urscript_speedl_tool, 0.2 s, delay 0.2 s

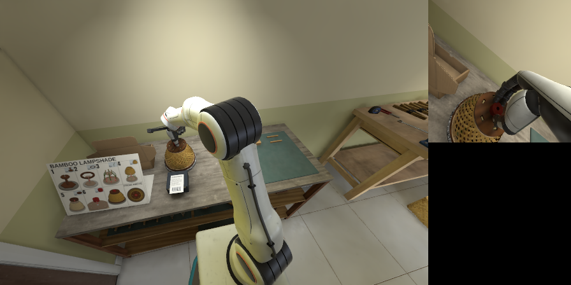R -240 627 634, 0 100 -1, -30 1 95, 26, tips 14 40 176, 35 86 177, 9 88 178, -14 61 79, -31 59 72. Base. Camera 822, 0 71 71, 100 0 0

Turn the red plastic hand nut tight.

speedl(in_tool([0.000, 0.000, 0.000, 0.00, 0.00, 0.00]), a=5)
rq_move(221)
set_thumb([-0.078, -0.125, 0.035])
set_index([0.011, 0.054, 0.019])
set_middle([0.007, 0.078, 0.036])
set_ring([0.000, 0.000, 0.000])
set_little([0.000, 0.000, 0.000])
set_base([0.000, 0.000, 0.00])
